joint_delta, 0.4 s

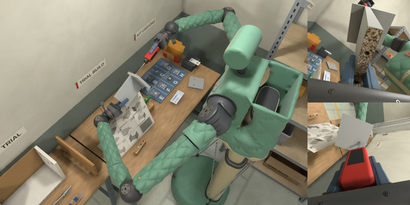R joints 66 65 -64 131 -72 37 -118, 613 -104 1380, 17 90 -41, 5 41 91, 42. L joints 39 55 -57 102 -13 69 -73, 641 182 1205, -29 -93 21, -81 36 47, 16. Torso joints 935. Base. Camera 39 1030 2596, 25 -53 -81, -88 -47 4

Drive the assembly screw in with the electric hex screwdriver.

R498493497498499495510490 L503498499506491494496484 B500500500
